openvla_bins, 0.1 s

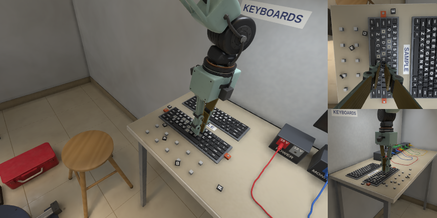R 132 68 626, -9 76 65, 82 -31 48, 15. Base. Camera 495, 8 -76 -65

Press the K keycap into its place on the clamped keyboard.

129 130 129 128 122 123 17 128 128 128
